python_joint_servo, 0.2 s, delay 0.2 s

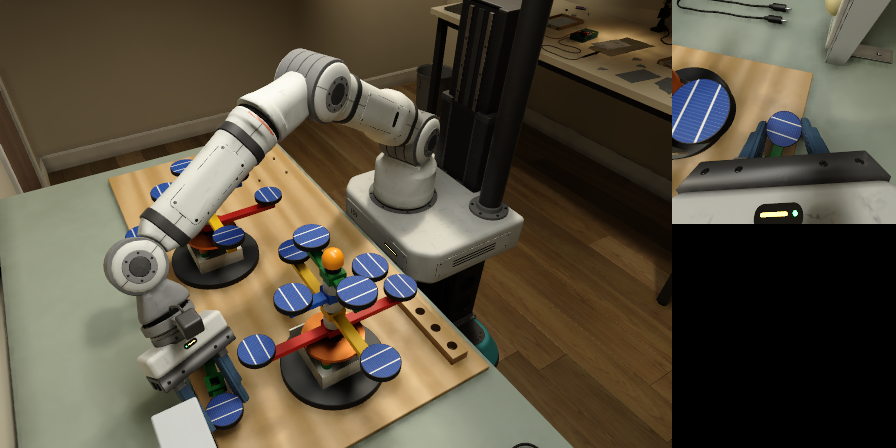R joints -23 50 63 39 69 78, 648 390 889, -19 55 -81, 94 33 0, 48. Torso joints 384. Camera 708 792 1508, -39 -67 -63, -87 50 0
arm.servo_j([-0.400, 0.872, 1.107, 0.678, 1.206, 1.369])
arm.gripper.move(0.048)
torso.move(0.384)

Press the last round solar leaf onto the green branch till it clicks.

arm.servo_j([-0.400, 0.873, 1.107, 0.677, 1.206, 1.369])
arm.gripper.move(0.062)
